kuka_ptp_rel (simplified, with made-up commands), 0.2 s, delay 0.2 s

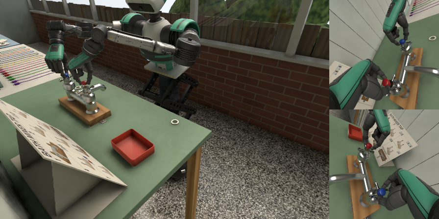R joints 105 40 -77 86 91 -67 2, 614 -88 1012, 1 2 -100, 71 71 2, 11, tips 15 28 124, 15 63 126, 7 43 74, -10 40 66, -21 39 59. L joints 106 40 -77 86 92 -67 2, 614 90 1027, 2 -3 -100, -71 70 -4, 8, tips 15 -30 124, 16 -62 125, 7 -45 62, -10 -43 56, -22 -42 51. Torso joints 184. Base. Camera 940 841 1380, -61 -56 -56, -66 75 -4

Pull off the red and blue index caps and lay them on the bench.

R: PTP_REL {A1 0.03, A2 0.05, A3 0.01, A4 0.13, A5 -0.02, A6 -0.01, A7 0.08}
R: GRIP(0.0)
R: SET_thumb({thumb_x 3.0, thumb_y 23.6, thumb_z -9.9})
R: SET_index({index_x 5.1, index_y -21.8, index_z -10.8})
R: SET_middle({middle_x 0.0, middle_y 0.0, middle_z -1.6})
R: SET_ring({ring_x -0.1, ring_y 0.2, ring_z -2.3})
R: SET_little({little_x 0.8, little_y 0.6, little_z -2.6})
L: PTP_REL {A1 0.02, A2 0.08, A3 0.01, A4 0.13, A5 -0.01, A6 -0.01, A7 0.06}
L: GRIP(0.0)
